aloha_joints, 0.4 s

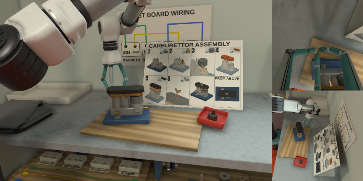R joints -38 135 30 102 -62 64 -35, 523 -257 62, 0 0 -100, -36 -93 0, 11, tips 0 -12 199, 11 6 199, -10 5 199. Torso joints 277. Base. Camera -323 -539 370, 93 21 -31, 20 -98 -6
[-0.666, 2.361, 0.526, 1.774, -1.080, 1.114, -0.617, 0.06, 0.000, -0.012, 0.199, 0.011, 0.006, 0.199, -0.010, 0.005, 0.199, 0.277, 0.000, 0.000, 0.000]

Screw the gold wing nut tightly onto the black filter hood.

[-0.559, 2.204, 0.664, 1.813, -1.122, 1.373, -1.620, 0.00, 0.000, -0.009, 0.198, 0.004, 0.003, 0.196, -0.004, 0.003, 0.197, 0.277, 0.000, 0.000, 0.000]
